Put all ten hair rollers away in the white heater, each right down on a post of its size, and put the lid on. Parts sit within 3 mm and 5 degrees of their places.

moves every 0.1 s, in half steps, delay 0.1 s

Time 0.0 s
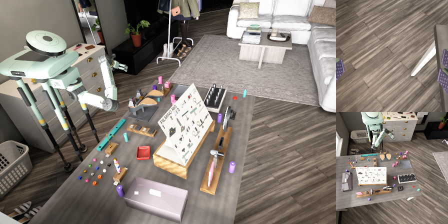C538 R383705670524568569595499468120e382723561

hold
R500496500
R500484500e500484500
R500466500e500468500
R500452500e500452500
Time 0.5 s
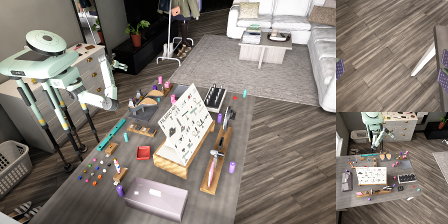C538 R384703670524568569595499468120e382722561

R500446500e501446502
R500448500e501448502
R500450500e501452502
R500456500e500456500
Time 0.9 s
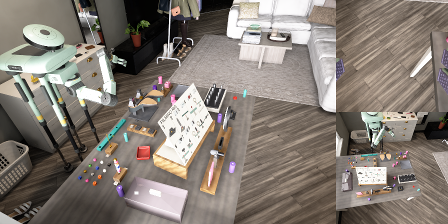C538 R383692670524568569595499468120e382712561

R500460500e499458498
R500462500e499460498
R500464500e500464500
R500476500e500474497
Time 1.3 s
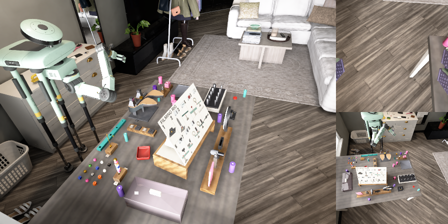C538 R383683670524568569595499468120e382702561

Re499490498
hold
hold
hold
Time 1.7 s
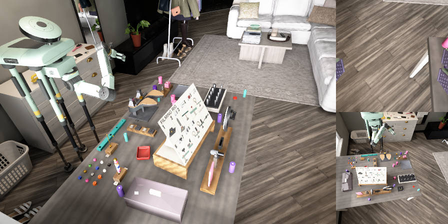C538 R383682670524568569595499468120e382699561

hold
R504506475500508500460
R509514447500518503460
R515520421499528506460
R519524409499532506460
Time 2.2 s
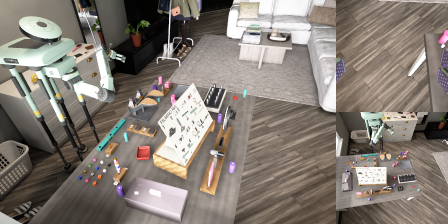C538 R384683665528568568593500462115e379701557

R520526400499534506460e441534434
R520528393499536506460e434534437
R520528393496536505500e433534439
R521528395496536505500e433534447
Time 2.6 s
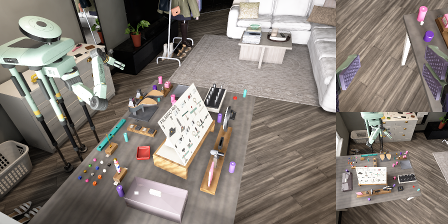C538 R388688645541569559581503441081e367708543

R523528396497536507500e427528448
R521528395497538507500e408512438
R520528393497538507500e405508444
R519528391497536507500e407514455
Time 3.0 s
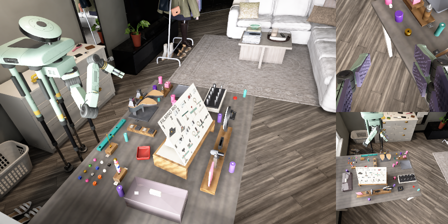C538 R393694622552572546562505422060e350714531

R520528393497536507500e401504457
R520528396496536505500e407500465
R519526394498536504500e422512479
R520526393498538504500e435518487
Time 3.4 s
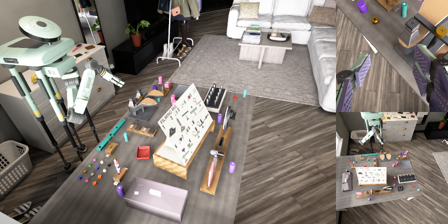C538 R397700600559575531540506408060e330716522

R520528393497538507500e424494482
R519528394497536507500e425490484
R517528393498538504500
R520528396498536504500
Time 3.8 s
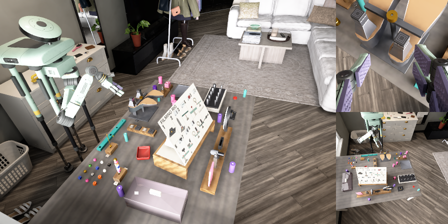C538 R401706577562578514514507401060e315717519

R520528393497536507500
R519530391497538507500
R518534397498538504500
R518536400498538504500
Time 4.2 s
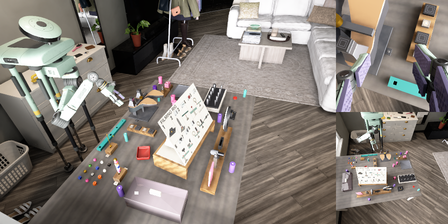C538 R405712555560580497487506401060e307719519

R518542397497538507500
R517544403497538507500
R517548405496538505500
R517552405498538504500
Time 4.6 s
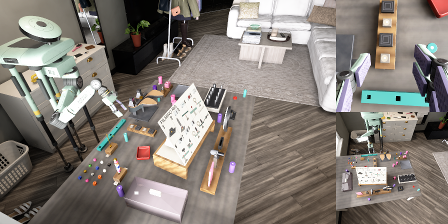C538 R408721534553582481461504408060e304720519

R517554410498536504500
R516552418498532504500e512512504
R512542438498526504500e515512504
R509532457497520502500
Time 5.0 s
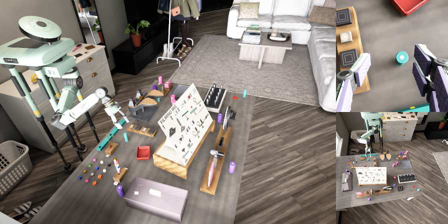C538 R411732515544584468439501421060e305722520

R505516479498510501500
hold
R503498500
hold
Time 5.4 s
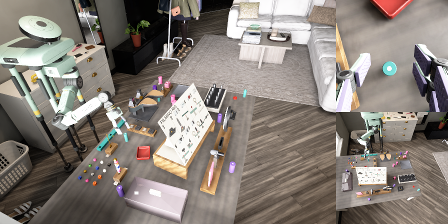C538 R412736508539584464432500426060e306723520

R501504502500500500481
R499528506
R497552510
R500566507
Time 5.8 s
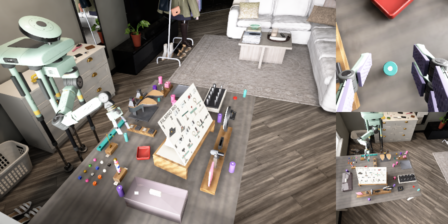C538 R412738509539584464432500426053e306724521

R503564500
R505556497
R505546494
R505524497
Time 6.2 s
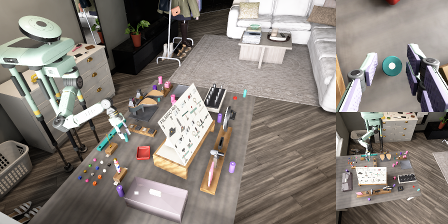C538 R412752509539584464432500426041e304732523

R502510499
hold
R500500500499500498474
hold
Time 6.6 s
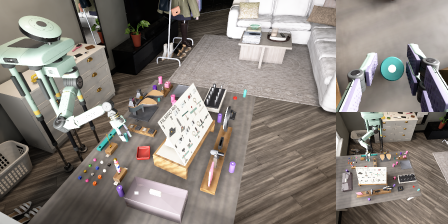C538 R413755509539584464432500426041e304733524

hold
hold
hold
hold
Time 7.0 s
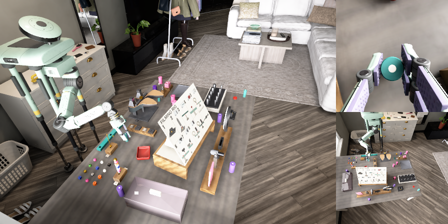C538 R413755509540584463432500426024e303733524

hold
hold
hold
hold
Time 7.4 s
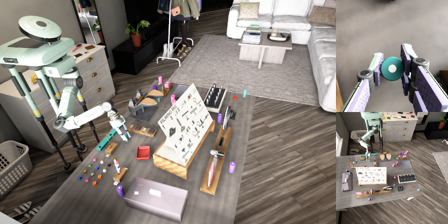C538 R413755509540584463432500426023e303733524

R500472500
R500442500
R502414503
R505400507
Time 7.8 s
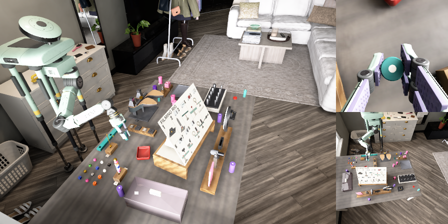C538 R413749509540584463432500426023e304730523

R510394515
R516390523
R522396536e541410486
R529400545500498500500e535386488
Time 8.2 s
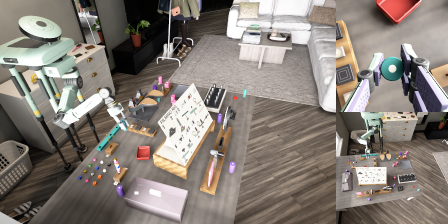C538 R415728512540584463432500426023e311718519

R537408557500490500500e538392495
R543422565500480500500
R550434578502472499500
R555446586500468500500
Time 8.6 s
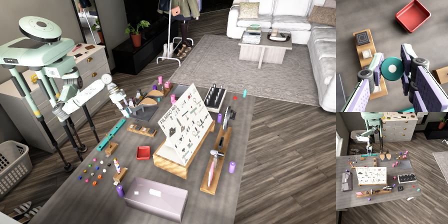C538 R422709523542584466437500422023e320698518

R556460587500470500500
R559470591500472500500
R561478594502474499500
R562484596500474497500
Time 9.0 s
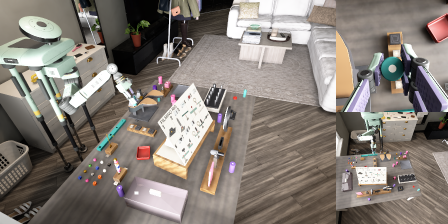C538 R434699541548584476456500410023e333691522

R561488594499474498500
R562490596500474500500
R563490597500476500500
R560490597502476499500
